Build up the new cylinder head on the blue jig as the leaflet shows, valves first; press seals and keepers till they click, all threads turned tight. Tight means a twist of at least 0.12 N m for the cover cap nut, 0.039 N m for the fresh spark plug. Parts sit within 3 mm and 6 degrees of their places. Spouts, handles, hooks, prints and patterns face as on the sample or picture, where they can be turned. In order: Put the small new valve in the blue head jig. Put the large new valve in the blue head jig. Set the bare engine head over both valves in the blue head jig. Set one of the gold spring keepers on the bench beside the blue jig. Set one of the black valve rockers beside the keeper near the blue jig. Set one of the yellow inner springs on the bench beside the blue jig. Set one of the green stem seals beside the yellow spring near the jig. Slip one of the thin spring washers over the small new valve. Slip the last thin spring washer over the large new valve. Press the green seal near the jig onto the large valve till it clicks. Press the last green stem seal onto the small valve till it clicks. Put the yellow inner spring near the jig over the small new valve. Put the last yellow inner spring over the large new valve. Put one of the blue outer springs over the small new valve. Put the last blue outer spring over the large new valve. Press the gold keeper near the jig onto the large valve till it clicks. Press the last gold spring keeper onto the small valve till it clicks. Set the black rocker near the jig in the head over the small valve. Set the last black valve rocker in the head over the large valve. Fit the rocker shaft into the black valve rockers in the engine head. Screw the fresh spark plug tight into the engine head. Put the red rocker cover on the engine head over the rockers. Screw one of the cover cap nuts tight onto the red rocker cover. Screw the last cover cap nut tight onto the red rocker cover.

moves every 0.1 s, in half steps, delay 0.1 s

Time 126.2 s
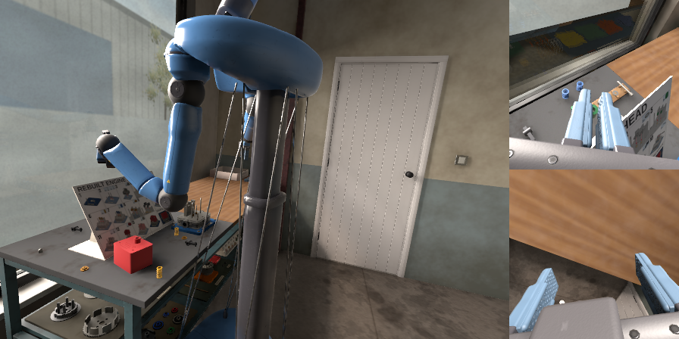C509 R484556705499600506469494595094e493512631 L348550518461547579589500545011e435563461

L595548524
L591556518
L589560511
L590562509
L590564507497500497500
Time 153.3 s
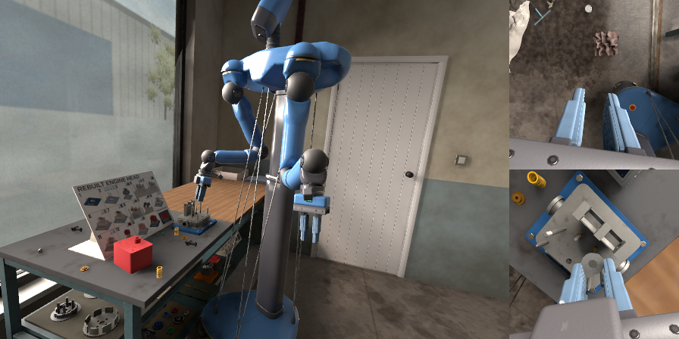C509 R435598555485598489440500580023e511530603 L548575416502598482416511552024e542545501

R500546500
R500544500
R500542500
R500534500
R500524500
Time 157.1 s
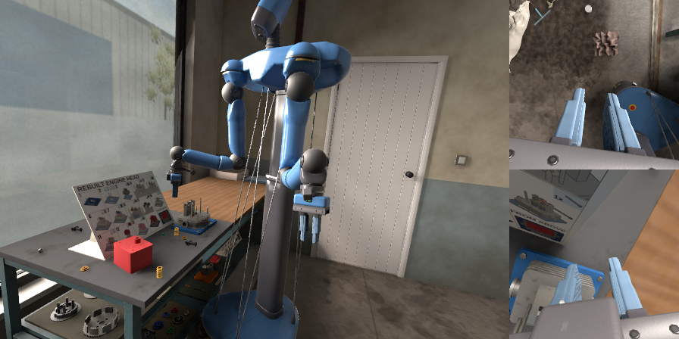C509 R398595565491599515473484595035e479544580 L548575416502598482416511552024e542545501

R434536570489522507500
R427538560489522509500
R417540545491524509500
R412542531493524509500
R407538518493524509500
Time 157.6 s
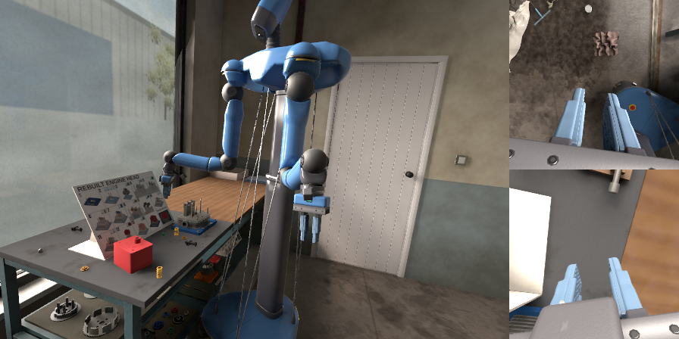C509 R379605583488599507495492600035e466545577 L548575416502598482416511552024e542545501

R404536506493524509500
R408532500495524508500
R415528497497522506500
R431528496496516504500
R452528496496512504500
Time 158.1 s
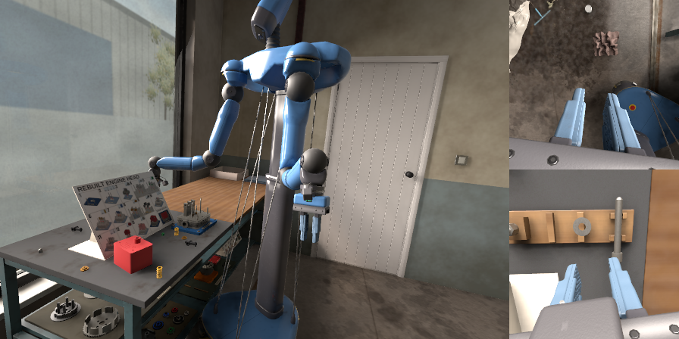C509 R354614585483598505518498598035e442541578 L547575416502598482416511552024e542545501

R474526498498508504500
R488520499
R496510500
R500502500
hold
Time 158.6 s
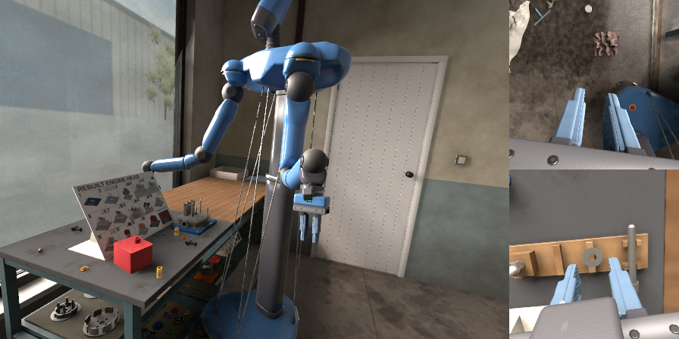C509 R347620585482598505524500597035e433538578 L548575416502598482416511552024e542545501

hold
R500510498
R498520496
R498520498498502500500
R500516500
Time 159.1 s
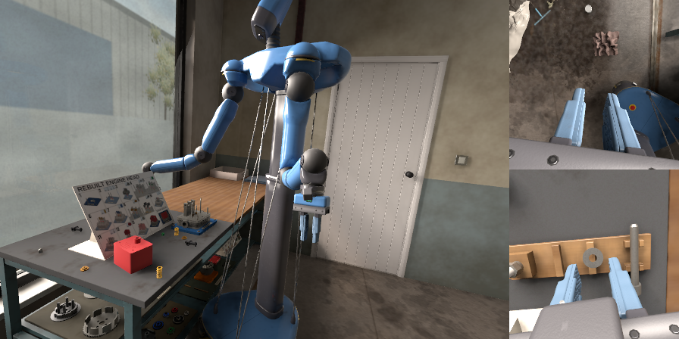C509 R346622584482598505524500597035e432537578 L548575416502598482416511552024e542545501

R500514500500500500500
R500510500
R500506500
hold
hold
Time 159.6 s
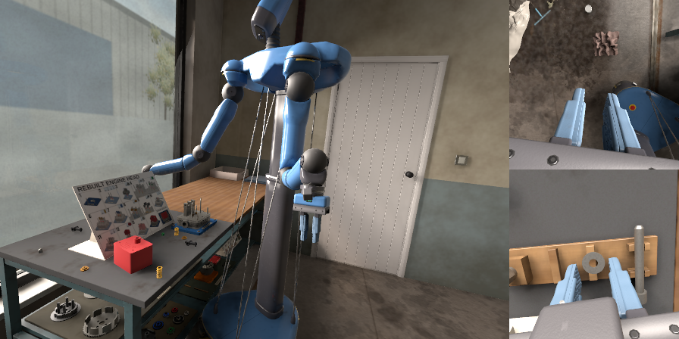C509 R346626584482598504525500597035e431537578 L548575416502598482416511552024e542545501

R500498500500500500465
hold
hold
hold
hold
hold
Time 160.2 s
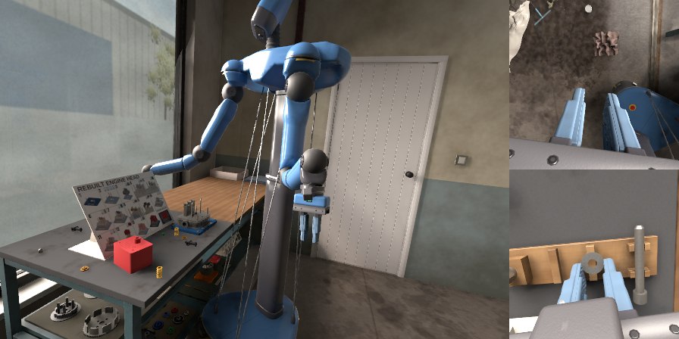C509 R346626584482598504525500597024e431537578 L548575416502598482416511552024e542545501

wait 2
R500486500
R504470500
R524456500500506500500
R550452502498514500500
R575454504498522500500
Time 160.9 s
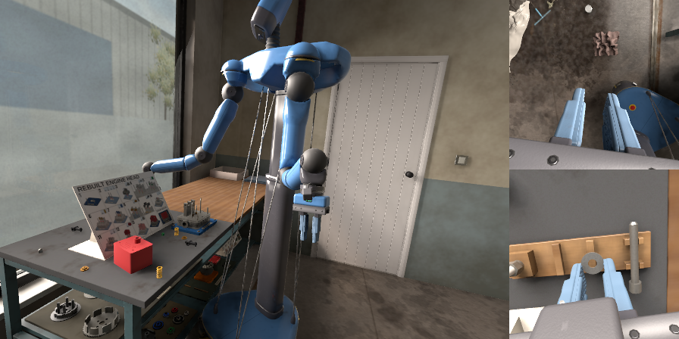C509 R348620584482598505526500596023e436539578 L547575416502598482416511552024e542545501

R593460504498528498500
R600464502500530498500
R600464498500530498500
R597462486500530498500
R594460474502530496500
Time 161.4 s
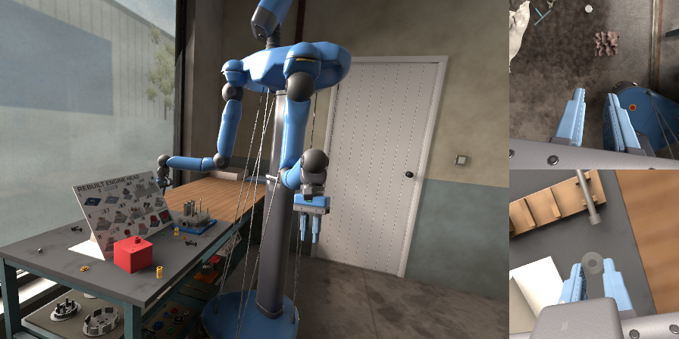C509 R372609584483598508549501587023e461545577 L548575416502598482416511552024e542545501

R585460459503530494500
R575462442503530494500
R570466430504530496500
R568468426504530496500
R570470428504530496500
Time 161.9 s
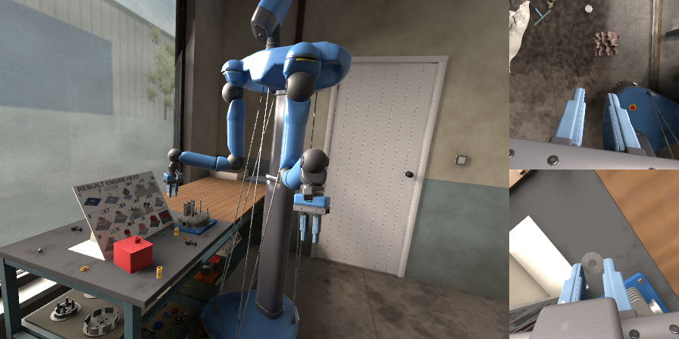C509 R394598572490598515571497570023e479544579 L548575416502598482416511552024e542545501

R574474430502530500500
R579476433498530502500
R583478439496528502500
R582480445498528504500
R574484452498526504500
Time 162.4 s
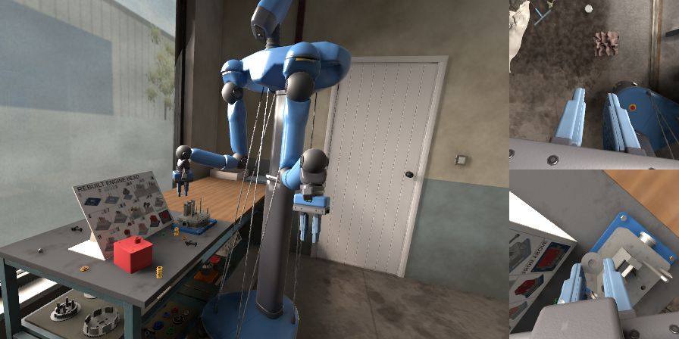C509 R415591553494598518587497549023e484543588 L548575416502598482416511552024e542545501

R563494461496520502500
R550504468496516502500
R532512479498512500500
R515516489
R506512496500502500500
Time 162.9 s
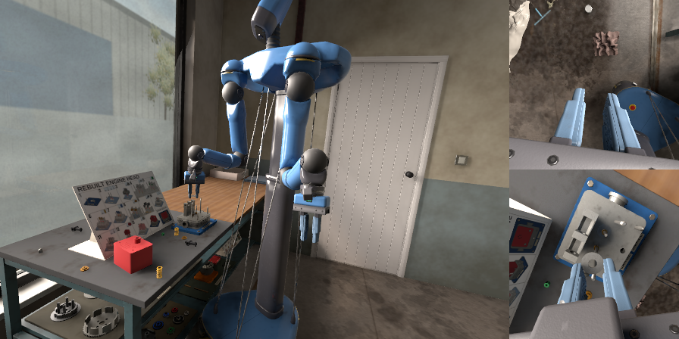C509 R430590544494598518595500532023e483542595 L548575416502598482416511552024e542545501

hold
R500500500
hold
R498502500
R498514500
R498526500
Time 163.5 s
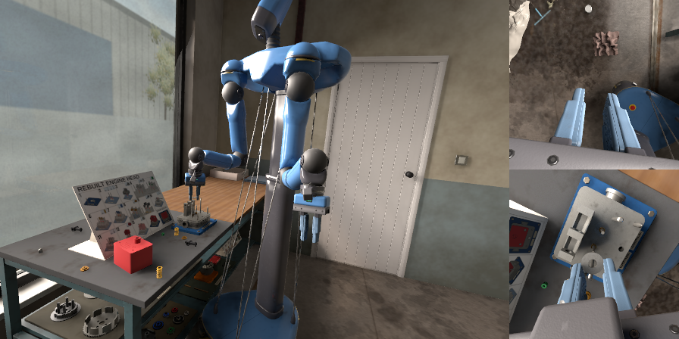C509 R431591543494598518595500532023e483542596 L548575416502598482416511552024e542545501

R500536500
R500544500
R500546500
R500544500500500500500
R500544500
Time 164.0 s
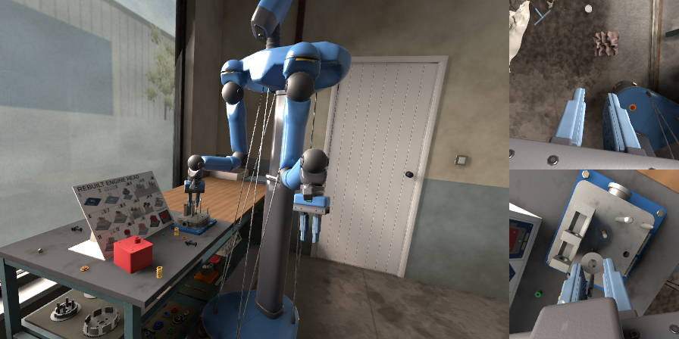C509 R431602543494598518595500532023e483542596 L548575416502598482416511552024e542545501

R500542498
R500534500
R500524500
R500516500
R500510500
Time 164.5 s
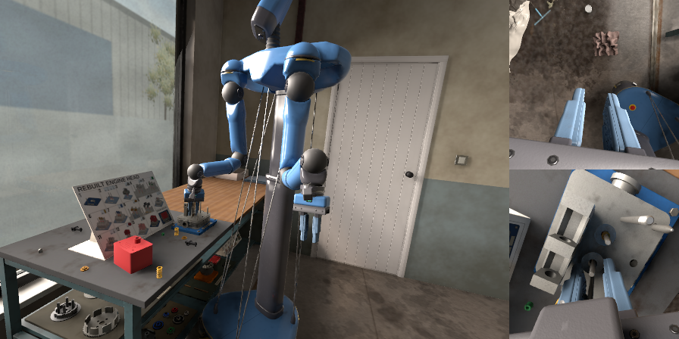C509 R430612543494598518595500532023e482542595 L548575416502598482416511552024e542545501

hold
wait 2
R502502502
hold
R504502502
hold
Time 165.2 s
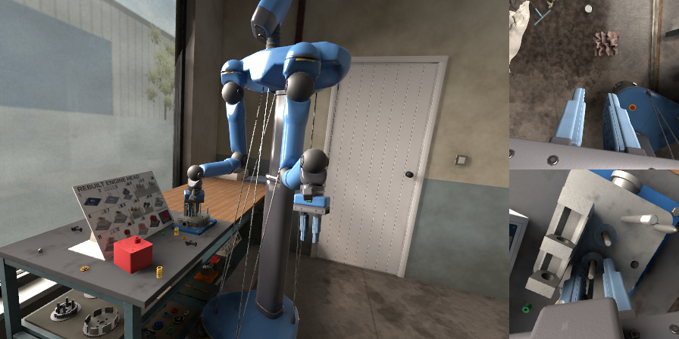C509 R431613543494598518595500531023e482542595 L548575416502598482416511552024e542545501

hold
hold
R498504500
hold
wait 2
R500502502
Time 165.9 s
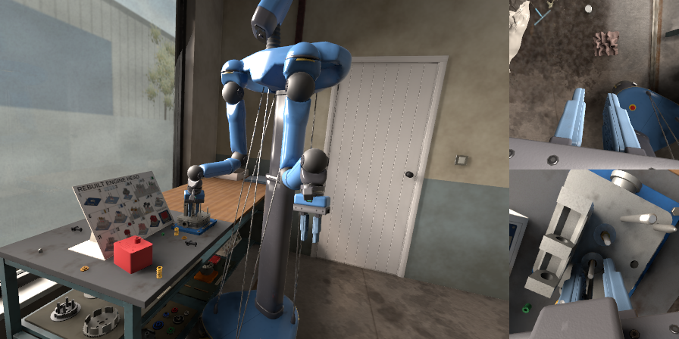C509 R431613543494598519595500531023e482542595 L548575416502598482416511552024e542545501

R500502504
hold
R500502504
hold
hold
hold
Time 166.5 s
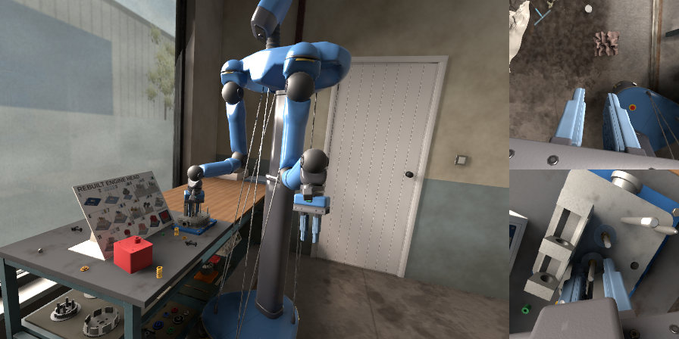C509 R431613543494598518595500532023e482542595 L548575416502598482416511552024e542545501

R500500500
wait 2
R500502500
R500504500500500500510
R500504500500500500504
hold
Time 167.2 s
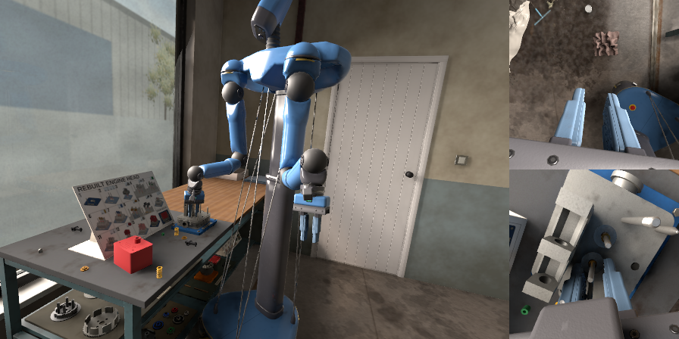C509 R431614543494598518595500532025e482542595 L548575416502598482416511552024e542545501

hold
hold
hold
hold
hold
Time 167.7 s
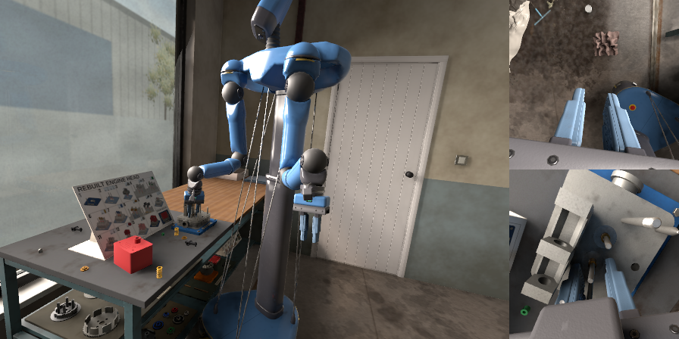C509 R430614543494598518595500532027e482542595 L547575416502598482416511552024e542545501

hold
R500484500
R500466500
R500448500
R500430500
R500414500
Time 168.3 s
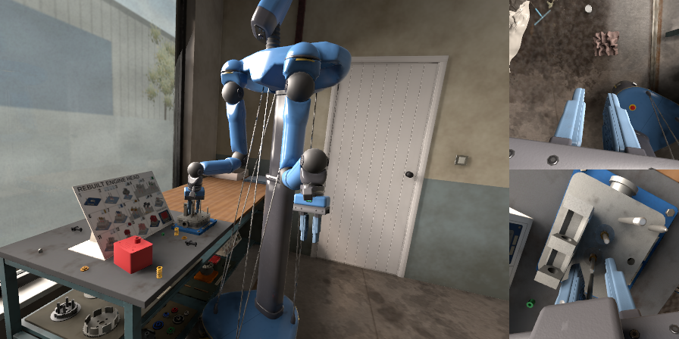C509 R430607543494598518595500532027e483542595 L548575416502598482416511552024e542545501

R496408496500498500500
R471432470498488496500
R445464442495476492500
R432492429495472492500
R430510426493470493500
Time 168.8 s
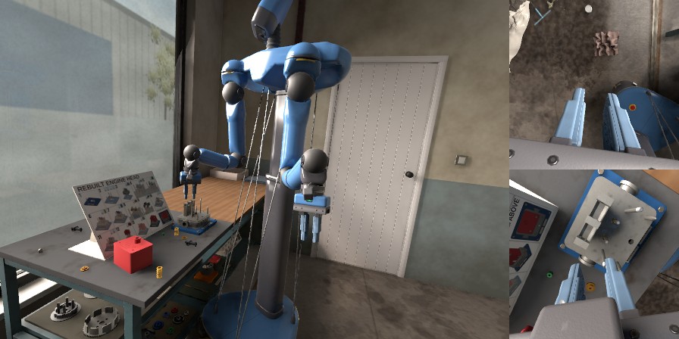C509 R425588537495599515592499540027e478544588 L548575416502598482416511552024e542545501

R432528427491470493500
R438544435492470495500
R452564448492470497500
R464580459490470497500
R478586472490472497500
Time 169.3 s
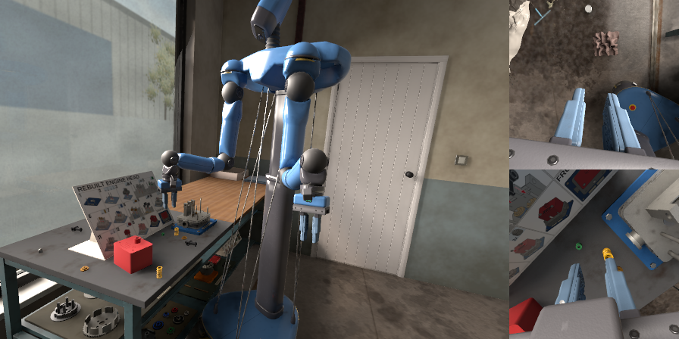C509 R407598519498600508576497564027e464545572 L547575416502598482416511552024e542545501

R487584483492476497500
R493572491494480499500
R498558494494484499500
R500540498496490500500
R500526500
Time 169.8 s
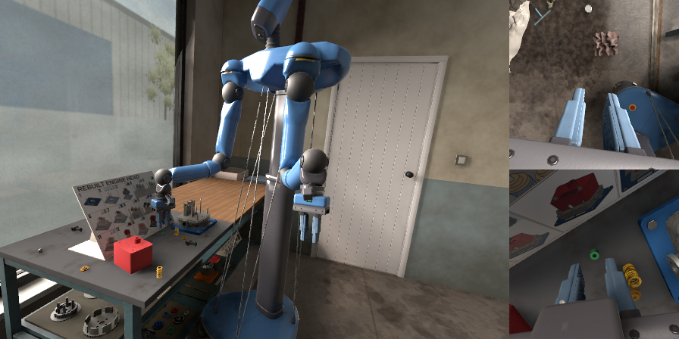C509 R403619514500600501561499579027e459544568 L547575416502598482416511552024e542545501

R502512500
hold
R500500502
hold
hold
hold
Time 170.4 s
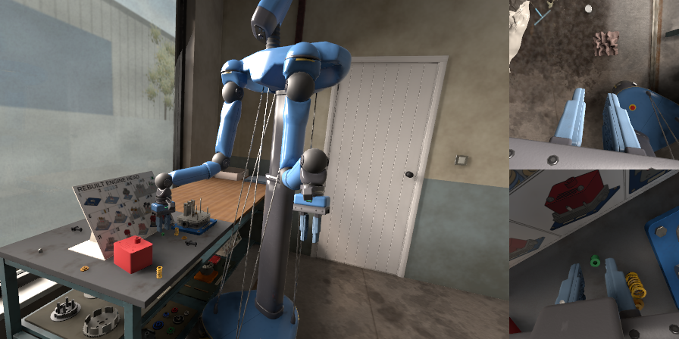C509 R403622514500600500560500580027e459544568 L548575416502598482416511552024e542545501

R502510500500498500500
R502518502
R500520502
R500518500
R500514500
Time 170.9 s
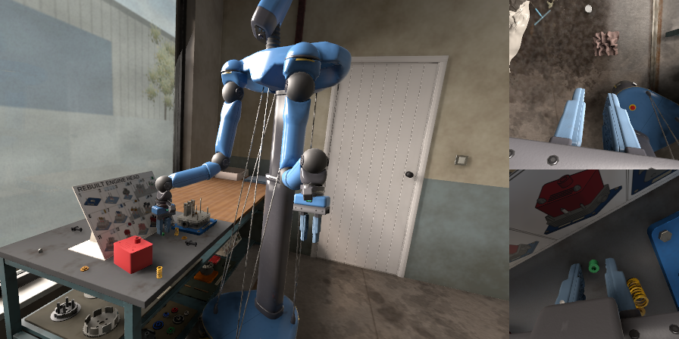C509 R404626514500600500559500581027e459544567 L548575416502598482416511552024e542545501

R500512500
hold
hold
R500500500500500500472
hold
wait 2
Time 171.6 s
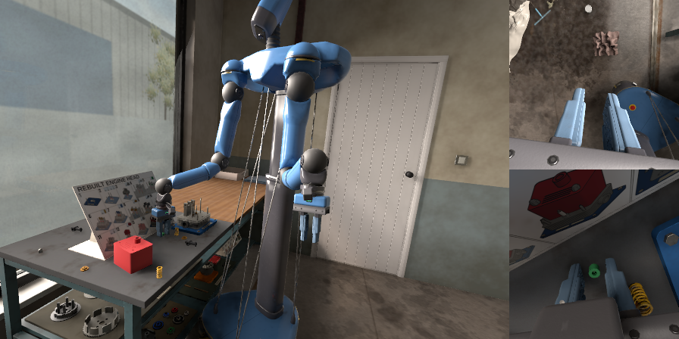C509 R404628514500600500559500581027e458544567 L548575416502598482416511552024e542545501

hold
hold
hold
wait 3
R500482500
R500462500500498500500
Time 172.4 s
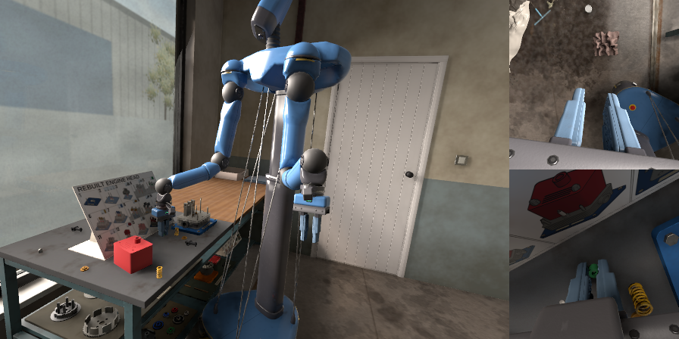C509 R404628514500600500559500581011e458544567 L548575416502598482416511552024e542545501

R502440504500488498500
R504420506500480498500
R511406513500474500500
R518398521500470500500
R529402536500468500500
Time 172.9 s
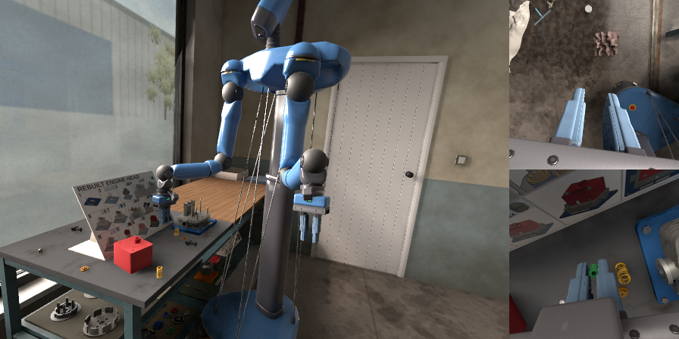C509 R405610515500600499548501588011e462545571 L547575416502598482416511552024e542545501

R540412549502468500500
R553434564502468500500
R562456575502468500500
R565476579502470498500
R565488577502472498500
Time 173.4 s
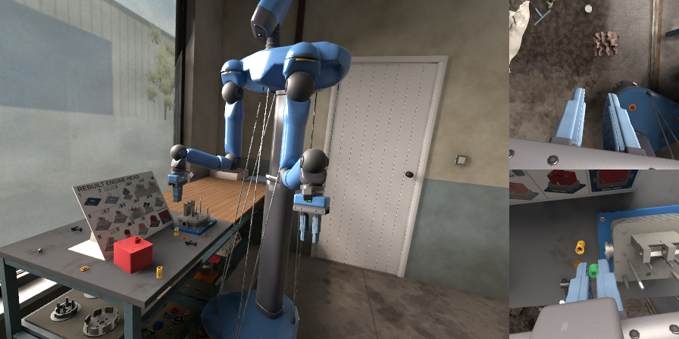C509 R417590529499600499519501598011e475544583 L547575416502598482416511552024e542545501

R554502566500476500500
R540510549500482500500
R525516530500490500500
R513520515502496500500
R504514504
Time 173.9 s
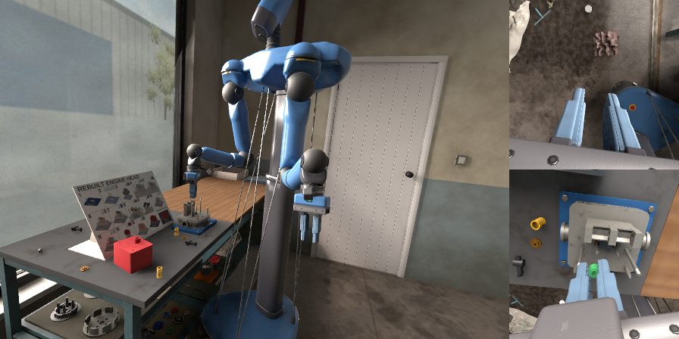C509 R430590545500600499500501600011e491540595 L548575416502598482416511552024e542545501

hold
hold
hold
R500514502498500500500
R500530502
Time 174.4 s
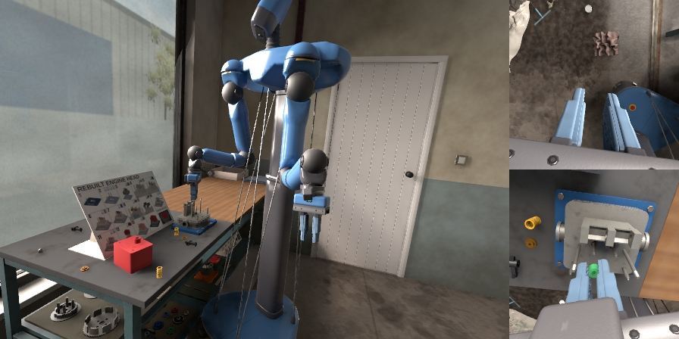C509 R430592545500600500499500600011e491540596 L548575416502598482416511552024e542545501

R500540500
R500544498
R500536500
R500524500
R500514500
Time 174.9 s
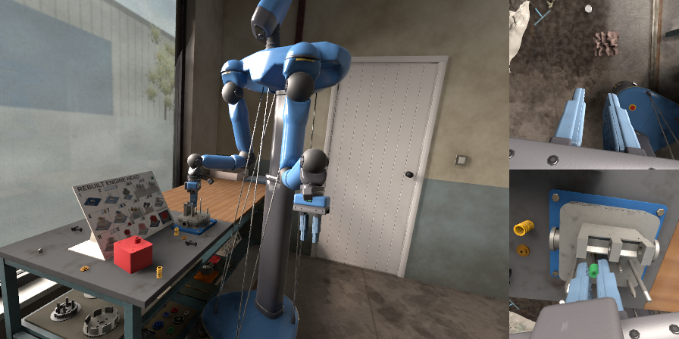C509 R430602546500600500499500600011e492540596 L547575416502598482416511552024e542545501

R500510500
hold
hold
hold
R500514500
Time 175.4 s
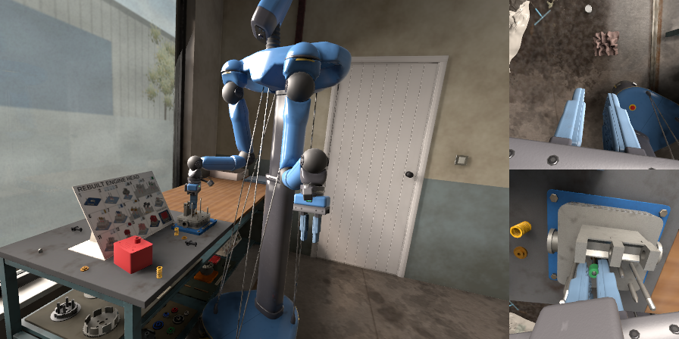C509 R430604546500600499500501600011e492540596 L548575416502598482416511552024e542545501

R500528500
R500530500
R500524500
R500518500
R500512500
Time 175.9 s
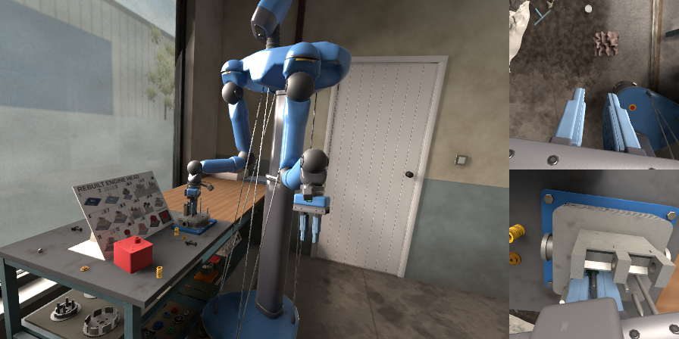C509 R430611546500600499500501600011e491540596 L548575416502598482416511552024e542545501

hold
hold
hold
R502502500500500500500
R502502502
hold
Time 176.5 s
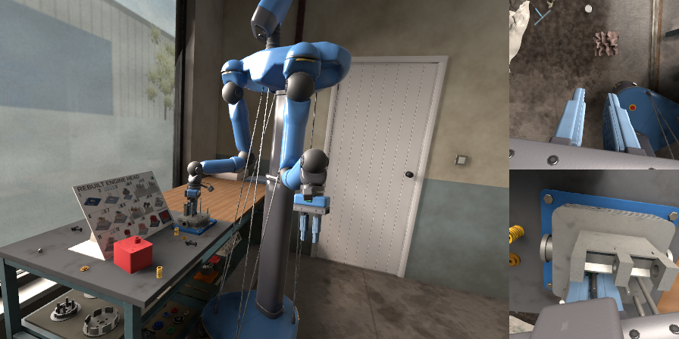C509 R430612546500600499499501600011e491540596 L548575416502598482416511552024e542545501

hold
hold
R502500500
R500502500
hold
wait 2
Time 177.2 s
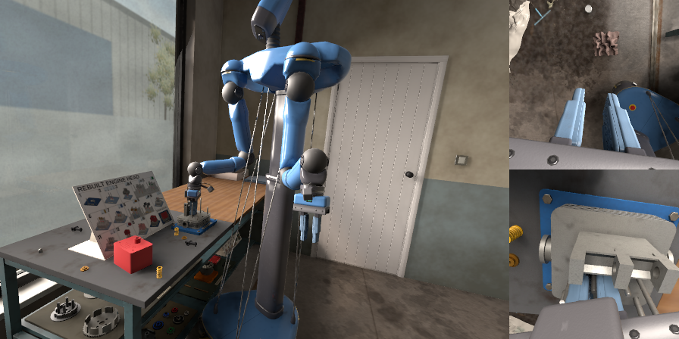C509 R430612546500600499500501600011e491540596 L548575416502598482416511552024e542545501

R500506500
R500514500
R500516500
R500522500
R500528502
R500532502
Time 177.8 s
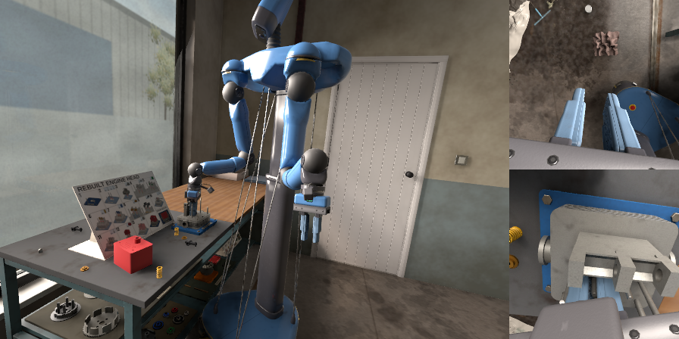C509 R430613545499600499500501600011e491540596 L548575416502598482416511552024e542545501

R500534502
R500532502
R500526502
R500518502
R500512502
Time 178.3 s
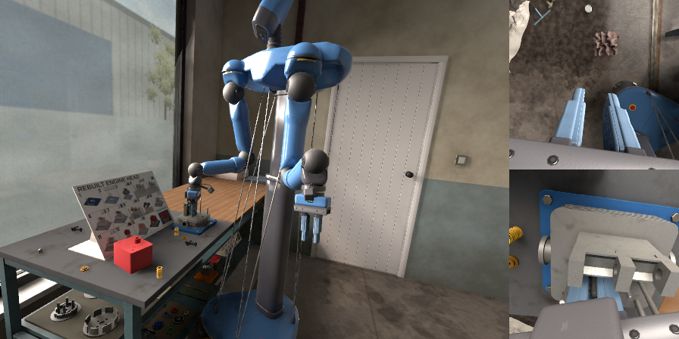C509 R430613545499600499500501600011e491540595 L548575416502598482415511552024e542545501

R500508502
R500506502
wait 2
R500504502
R500502502
hold
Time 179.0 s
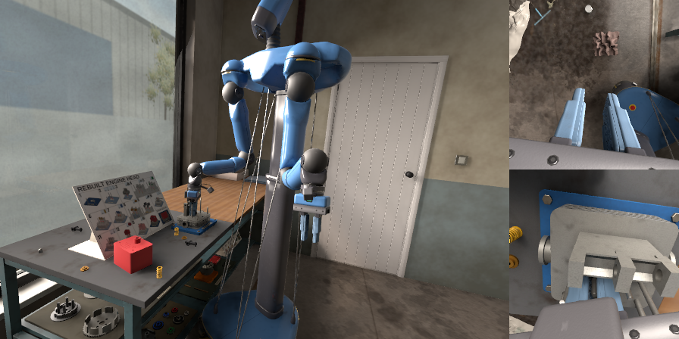C509 R430613545499600499499501600011e491540596 L548575416502598482416511552024e542545501

R500500500
hold
R500500500500500500510
R500500500500500500504
hold
hold
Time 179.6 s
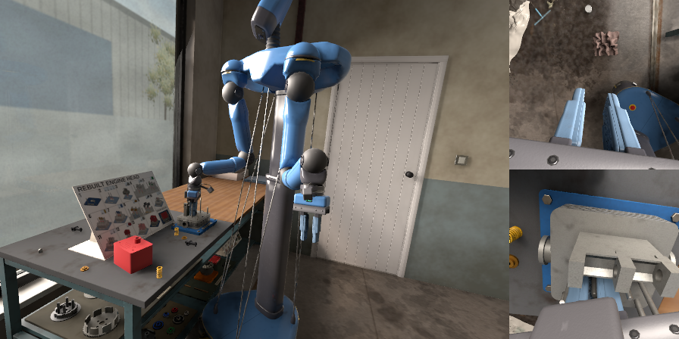C509 R430613545499600499499501600017e491540596 L548575416502598482416511552024e542545501

hold
hold
hold
hold
R500484502
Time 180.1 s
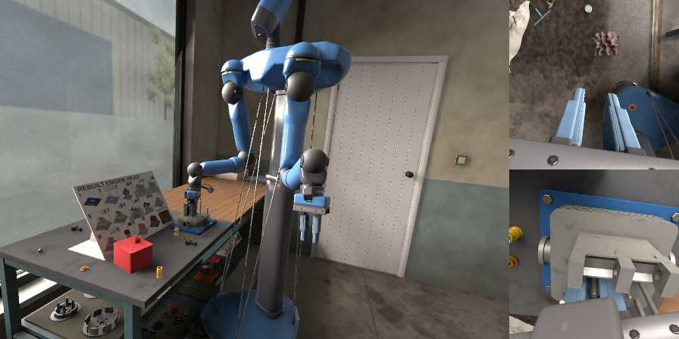C509 R430613545500600499499501600015e491540596 L548575416502598482416511552024e542545501

R500464502
R500442500
R500426500502500500511
R494414502
R481414510504504498500
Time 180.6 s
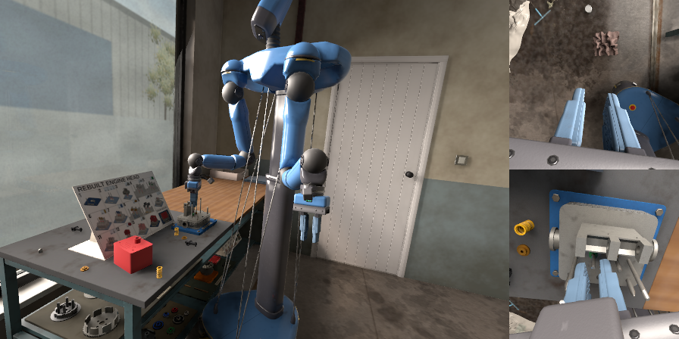C509 R430599546499600500499500600015e492540596 L548575416502598482416511552024e542545501

R452450528511508493500
R424492548519514488500
R417514565519516488500
R422520577513516493500
R435518586508518497500
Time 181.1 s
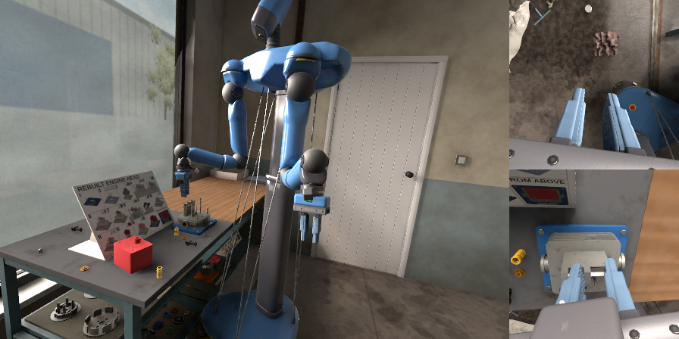C509 R414592557508599511509489599026e483543584 L547575416502598482416511552024e542545501

R448516595504518500500
R456516600502516502500
R460516602500516504500
R458516602499516506500
R458518602499516506500
